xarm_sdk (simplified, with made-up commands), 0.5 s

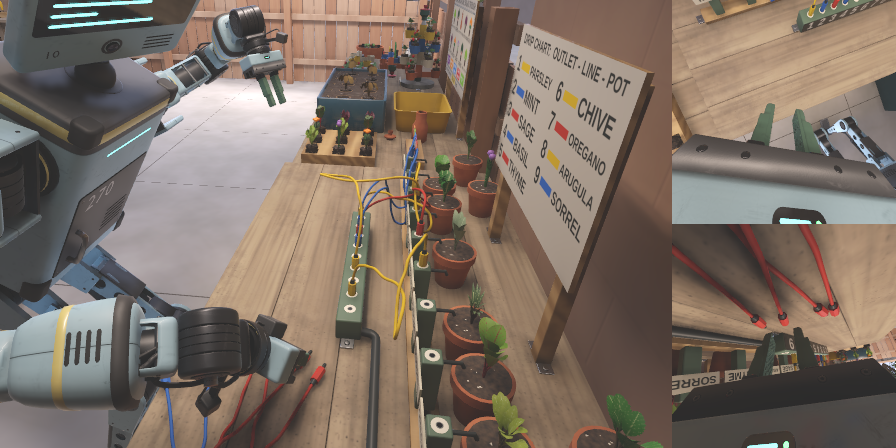R 575 -335 851, 30 64 -71, -90 43 0, 27. L 404 339 1065, 38 -25 -89, -55 -83 -1, 27. Base. Camera 690 -810 1370, -9 86 -50, 99 11 2
right.set_servo_cartesian([574.8, -334.9, 851.1, -179.7, 44.8, -115.1])
right.set_gripper_position(212)
left.set_servo_cartesian([404.0, 338.5, 1065.4, -179.5, -27.1, -33.8])
left.set_gripper_position(206)
base.move(0.0, 0.0, 0.0)

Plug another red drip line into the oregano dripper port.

right.set_servo_cartesian([582.2, -314.5, 817.1, -179.6, 44.8, -115.5])
left.set_servo_cartesian([404.4, 338.5, 1065.3, -179.5, -27.1, -33.7])
